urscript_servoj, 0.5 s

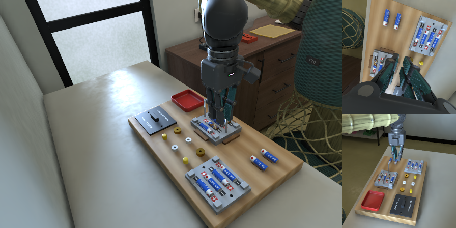R joints 119 5 72 80 -60 -81 -32, 741 200 160, 1 0 -100, 98 19 1, 14. Torso joints 477. Camera 982 590 504, -22 -77 -60, -93 35 -11
servoj([2.0684, 0.0880, 1.2574, 1.4021, -1.0422, -1.4154, -0.5622])
rq_move(222)
set_torso([0.477])

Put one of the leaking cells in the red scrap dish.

servoj([2.1022, 0.2064, 1.2494, 1.5824, -1.0459, -1.3897, -0.5152])
set_torso([0.479])
